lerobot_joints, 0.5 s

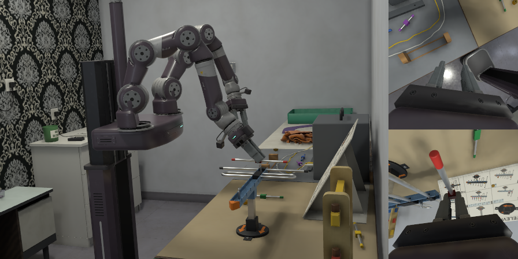R joints -17 17 46 105 35 -31 -10, 489 -128 177, 66 -11 -74, 17 99 0, 15. L joints 54 35 6 110 36 43 54, 340 423 211, 25 -34 -91, -67 -73 9, 40. Torso joints 746. Base. Camera 685 -1685 535, -26 95 -16, 97 25 -6
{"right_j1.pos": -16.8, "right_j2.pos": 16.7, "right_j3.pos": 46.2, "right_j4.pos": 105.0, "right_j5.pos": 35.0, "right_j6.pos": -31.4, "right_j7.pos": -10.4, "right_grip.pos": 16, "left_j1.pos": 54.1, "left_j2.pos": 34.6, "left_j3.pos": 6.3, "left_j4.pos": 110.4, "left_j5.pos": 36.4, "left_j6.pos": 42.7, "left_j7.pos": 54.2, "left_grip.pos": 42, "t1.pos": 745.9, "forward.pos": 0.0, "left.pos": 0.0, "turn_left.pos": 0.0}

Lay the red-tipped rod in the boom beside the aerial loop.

{"right_j1.pos": 2.1, "right_j2.pos": 4.9, "right_j3.pos": 46.4, "right_j4.pos": 108.6, "right_j5.pos": 10.4, "right_j6.pos": -21.8, "right_j7.pos": -5.7, "right_grip.pos": 0, "left_j1.pos": 54.1, "left_j2.pos": 34.7, "left_j3.pos": 6.3, "left_j4.pos": 110.4, "left_j5.pos": 36.4, "left_j6.pos": 42.7, "left_j7.pos": 54.3, "left_grip.pos": 42, "t1.pos": 745.9, "forward.pos": -0.1, "left.pos": 0.2, "turn_left.pos": 0.0}
